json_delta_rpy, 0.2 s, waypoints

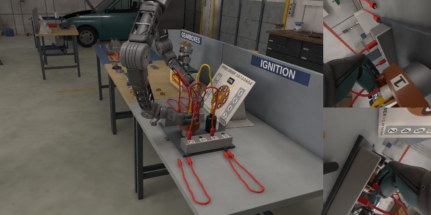R -154 128 897, 69 71 -14, -72 69 -2, 12, tips 7 32 124, 24 59 126, 4 60 125, -13 55 122. L -139 323 924, -91 -41 -12, 41 -91 4, 7, tips 10 -32 124, 20 -55 126, 6 -54 126, -14 -48 122. Base. Camera 101 1534 1500, -6 -92 -39, -100 6 2

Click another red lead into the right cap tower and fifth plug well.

{"right": {"position": {"x": 1.5, "y": -1.5, "z": -1.0}, "rotation": {"roll": -0.2, "pitch": -0.1, "yaw": 0.0}, "grip": 0.00, "thumb": {"thumb_x": 12.2, "thumb_y": 40.4, "thumb_z": -19.0}, "index": {"index_x": -4.8, "index_y": -23.8, "index_z": -10.9}, "middle": {"middle_x": 0.6, "middle_y": -9.9, "middle_z": -4.7}, "ring": {"ring_x": 1.1, "ring_y": -6.6, "ring_z": -2.8}}, "left": {"position": {"x": 4.1, "y": -0.5, "z": -2.2}, "rotation": {"roll": -0.1, "pitch": -1.0, "yaw": 0.1}, "grip": 0.00, "thumb": {"thumb_x": 9.7, "thumb_y": -38.1, "thumb_z": -17.5}, "index": {"index_x": -0.8, "index_y": 22.0, "index_z": -10.5}, "middle": {"middle_x": -1.3, "middle_y": 13.3, "middle_z": -7.0}, "ring": {"ring_x": 1.6, "ring_y": 5.5, "ring_z": -2.8}}, "base": {"forward": 0.1, "left": 0.0, "turn_left": 0.0}}
